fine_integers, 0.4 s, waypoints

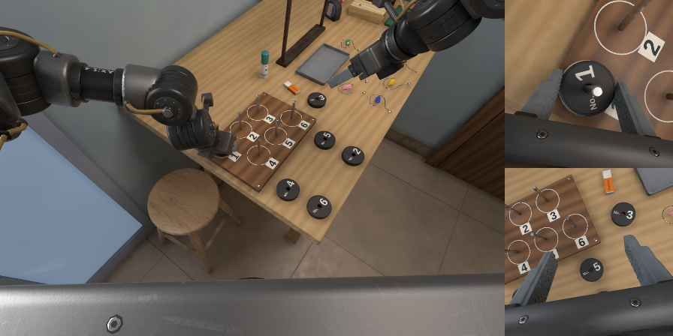R 597 -227 215, 43 36 -83, 64 -77 0, 78. L 536 73 36, 47 -17 -87, -34 -94 0, 59. Camera 118 -2 602, 51 -1 -86, -2 -100 0
59707,-22665,21527,-26576,-9664,-8122,7751,53557,7273,3623,29049,-5101,7766,5938

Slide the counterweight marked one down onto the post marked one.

59710,-22663,21530,-26570,-9670,-8134,7751,52980,7494,6786,29041,-5098,7777,7838
